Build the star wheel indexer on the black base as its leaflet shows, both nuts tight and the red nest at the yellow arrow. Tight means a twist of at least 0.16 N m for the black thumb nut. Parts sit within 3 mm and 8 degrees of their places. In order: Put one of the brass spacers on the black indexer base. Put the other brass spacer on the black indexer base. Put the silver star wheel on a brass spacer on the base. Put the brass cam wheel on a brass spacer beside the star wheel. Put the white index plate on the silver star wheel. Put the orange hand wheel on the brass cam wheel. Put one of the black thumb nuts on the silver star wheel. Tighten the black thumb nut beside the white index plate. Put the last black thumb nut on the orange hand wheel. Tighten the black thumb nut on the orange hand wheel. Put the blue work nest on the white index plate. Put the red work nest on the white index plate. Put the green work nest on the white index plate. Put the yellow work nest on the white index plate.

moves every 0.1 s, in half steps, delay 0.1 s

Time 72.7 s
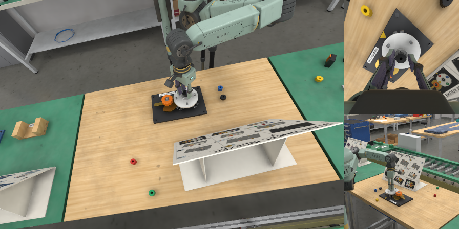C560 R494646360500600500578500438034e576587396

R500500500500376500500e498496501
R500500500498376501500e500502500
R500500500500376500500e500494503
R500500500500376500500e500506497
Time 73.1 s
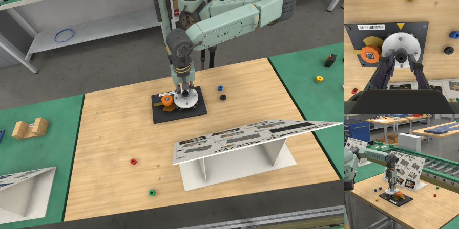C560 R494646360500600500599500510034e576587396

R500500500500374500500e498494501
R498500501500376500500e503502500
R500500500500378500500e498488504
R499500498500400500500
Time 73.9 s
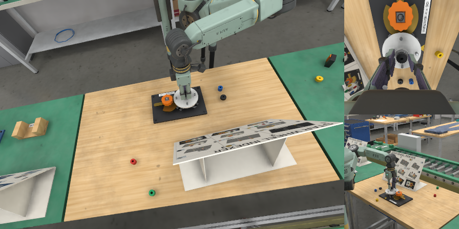C560 R494646360501600500489500599034e575581398

hold
hold
R500500500500528500487e505520494
R502500499500558500500
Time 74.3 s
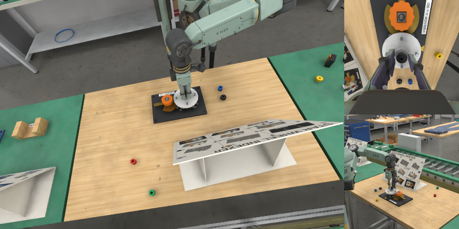C560 R494646360501600500488500599034e575581398

R500500500500590500500
R500500497500610500500
R499500498500622500500e506556478
R500500500500622500500
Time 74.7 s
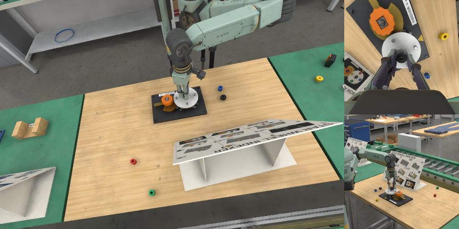C560 R494646360501600500546500589026e576589395

R500500500500624500500
R500500500500626500500
R500500500501624502500e500512497
R500500500502626499500e499500498
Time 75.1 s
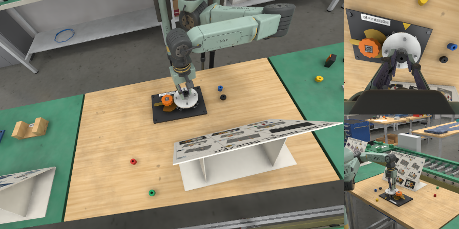C560 R494646360501600500595500532025e577599392

R503500500502626499500e500492503
R503500500502624499500
R503500500500622500500e500494503
R503500500500624500500
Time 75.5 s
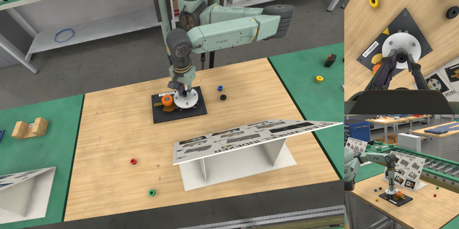C560 R493646360500600500584500445025e577599391

R503500500502624499500e501486504
R503500498502624499500
R503500498499624498500e498494501
R503500498499624498500e500500500
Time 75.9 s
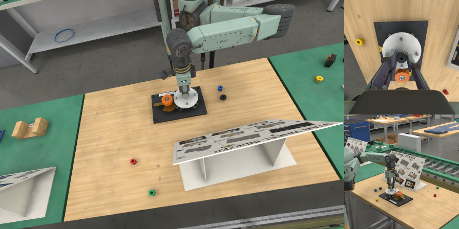C560 R493646360500600500510500401025e577599392

R503500498499626498500e497496500
R503500498500622497500e499498498
R502500496499622498500e498492501
R502500496499624498500e498492501
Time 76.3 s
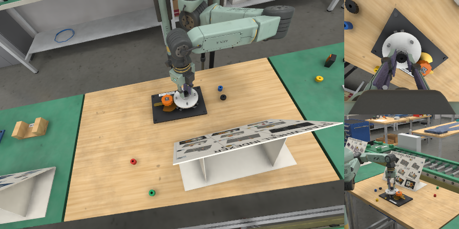C560 R493646360500600500428500430025e577599392

R502500496499622498500e502504499
R502500496500622500500e497496500
R502500496500624500500
R502500496499620498500
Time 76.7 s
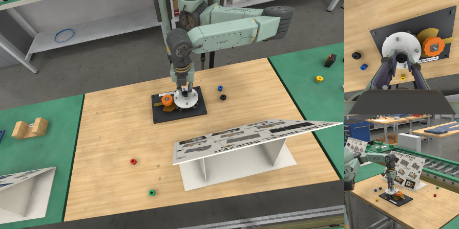C560 R494646360500600501403500523025e577599392

R501500494499602498500e500528490
R499500496498576501500
R499500496498542501500
hold
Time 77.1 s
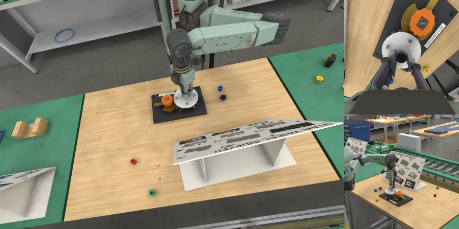C560 R494646360500600500443500582025e577604390

hold
hold
R500500500500500500500
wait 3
R499500498500472500510
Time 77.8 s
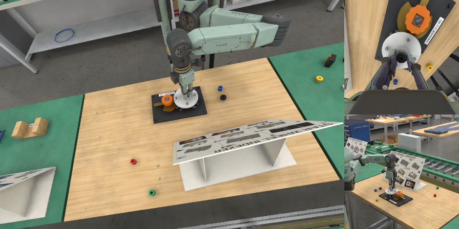C560 R494646360501600500449500586025e576605390

R499500496498442501509
R500500497498410501500
R500500500500390500500
R500500500500378500500
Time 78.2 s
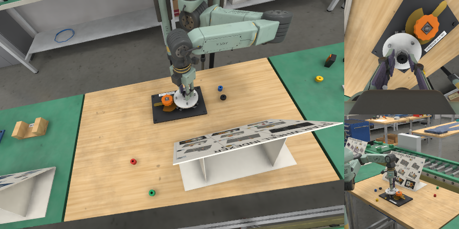C560 R494646360500600500421500562034e577602391

R500500500500378500500
R500500500500376500500
R502500499500378500500e495446521
R500498500498378501500e497462517
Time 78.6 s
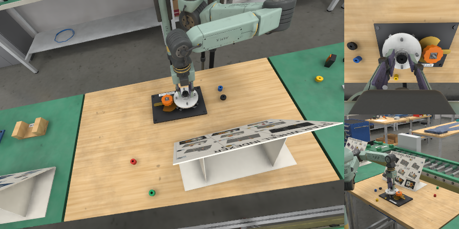C560 R494646360501600500403501478034e577592394

R500498500498376501500e499484508
R500500500500376500500e502496503
R502500499500374500500e502496503
R500500500500376500500e502504499
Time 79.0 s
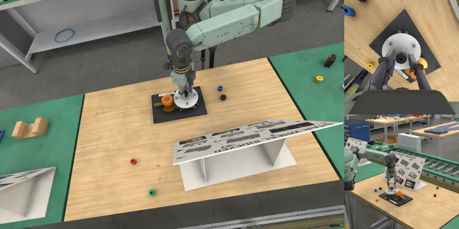C560 R494646360500600500456500410034e576587396

R500500500500378500500e501498502
R500500500500376500500e502504499
R501500502499376498500e502496503
R500500500499374498500e500504497
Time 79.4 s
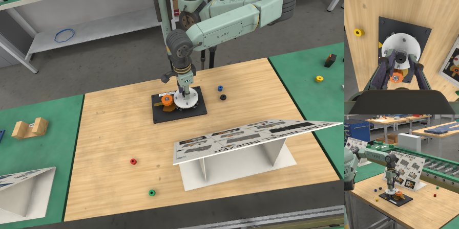C560 R494646359500600500532500405034e576587396

R500500500500376500500e500494503
R500500500498376501500e503506500
R501500502500378500500e501500502
R498500501500378500500e500504497
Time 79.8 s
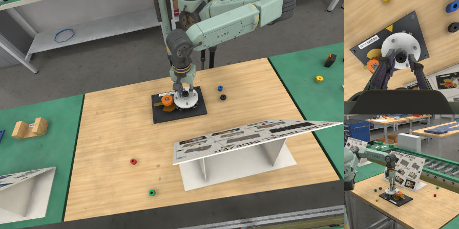C560 R494646360500600500597500477034e576587396

R500500500500374500500e500506497
R500500500499376498500e500500500
R500500500500378500500e497498500
R498500501500378500500e498494501
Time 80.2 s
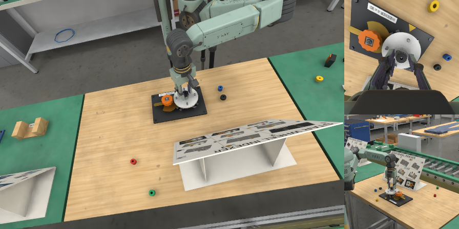C560 R494646360500600500578500562034e576587396

R500500500500382500500
R500500500500398500500e492466513
R500498500500424500500
R500500500500458500500
